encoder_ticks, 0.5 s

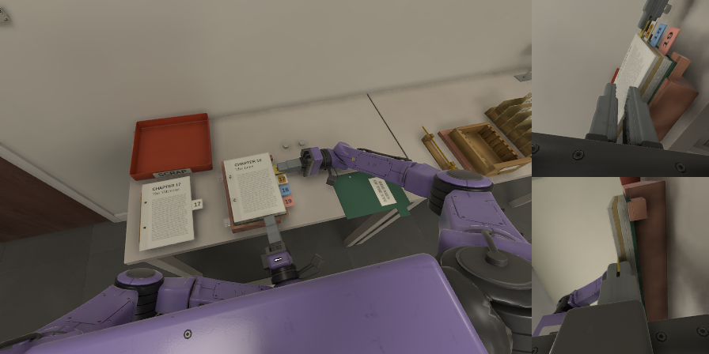R joints 47 47 97 68 19 -84 -12, 485 -144 59, -2 100 0, 0 0 -100, 2. L joints 28 5 71 97 -118 141 -36, 315 -70 78, 100 3 0, 1 -22 -98, 13. Torso joints 736. Base. Head -12 60. Camera 114 -14 685, 48 -10 -87, -21 -98 0
2579,2585,3148,2817,2264,1090,1907,2,2368,2100,2855,3156,710,3657,1637,13,736,0,0,2048,1909,2734

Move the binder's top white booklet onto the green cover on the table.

2570,2583,3163,2818,2306,1056,1913,0,2368,2100,2855,3157,710,3657,1637,13,736,0,0,2048,1909,2734
